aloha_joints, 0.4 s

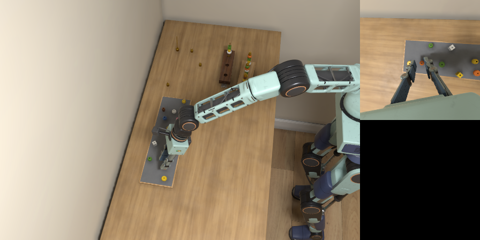R joints -28 63 -14 61 17 37 -7, 725 268 70, 33 12 -94, 32 -95 0, 27. Torso joints 438. Base. Camera 483 1000 1468, 13 -55 -83, -98 -18 -3
[-0.490, 1.092, -0.236, 1.064, 0.302, 0.653, -0.118, 0.19, 0.438, 0.000, 0.000, 0.000]

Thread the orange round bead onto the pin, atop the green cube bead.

[-0.481, 1.141, -0.226, 1.045, 0.305, 0.621, -0.122, 0.19, 0.438, 0.000, 0.000, 0.000]
